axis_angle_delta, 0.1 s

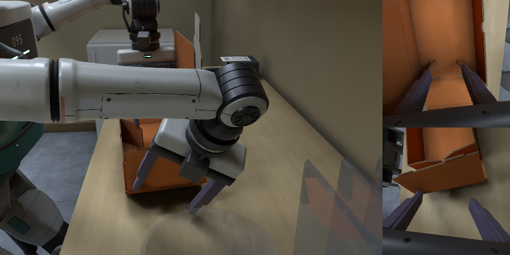R 477 -275 50, -36 41 -84, 90 -7 -43, 95. L 431 4 75, 4 -10 -99, -98 -22 -1, 62. Base. Camera 503 -768 401, 3 91 -41, 100 -3 0

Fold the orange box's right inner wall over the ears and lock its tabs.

right position: -0.9 3.9 1.8; rotation: 0.02 0.66 -0.75 6.0; gripper: 9.5
left position: -0.6 0.2 -1.5; rotation: 0.48 0.70 -0.53 1.8; gripper: 6.2
base: 0.0 0.0 0.0
